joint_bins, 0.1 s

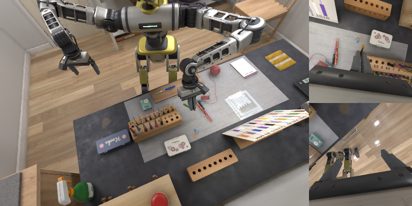R joints -7 112 19 123 -66 87 -143, 323 -336 254, 0 0 -100, 0 -100 0, 110. L joints 106 47 -107 113 72 -79 93, 488 211 178, 41 15 -90, 41 -91 3, 5. Torso joints 351. Base. Camera 822 113 835, -47 -12 -87, -6 99 -10

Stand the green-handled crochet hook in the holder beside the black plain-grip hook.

128 128 128 128 128 128 128 255 128 110 125 133 105 115 151 0 128 128 128 128
